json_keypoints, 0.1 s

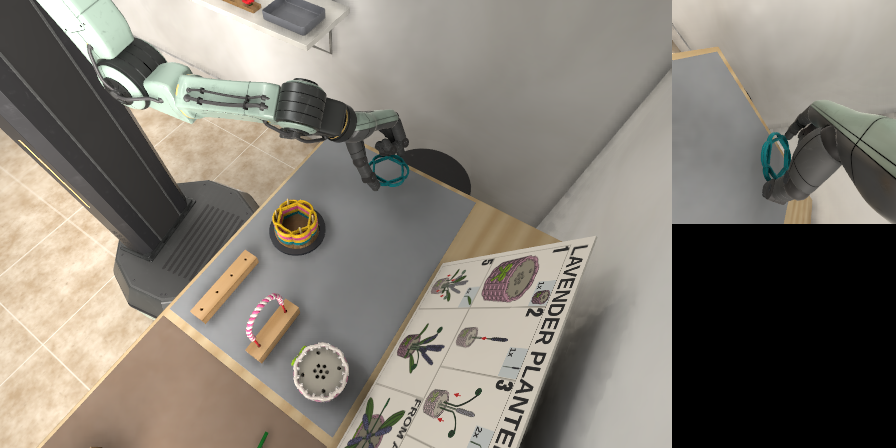R 670 109 66, 51 -8 -85, 18 98 2, 55, tips 20 5 148, 19 107 150, 8 52 86, -13 48 76. Camera 791 -397 700, -22 46 -86, 92 40 -2
{"arm": {"points": [608.9, 118.3, 168.7, 663.8, 72.0, 65.4, 677.2, 146.0, 66.8], "thumb": [19.9, 5.2, 148.5], "index": [18.9, 106.6, 149.8], "middle": [7.9, 52.5, 85.7], "ring": [-13.3, 48.4, 75.9]}}

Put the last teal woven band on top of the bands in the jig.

{"arm": {"points": [600.7, 106.2, 201.7, 655.4, 60.2, 98.3, 668.7, 133.6, 99.6], "thumb": [18.9, 5.3, 148.8], "index": [19.9, 106.6, 149.8], "middle": [7.9, 52.5, 86.0], "ring": [-13.3, 48.7, 77.2]}}
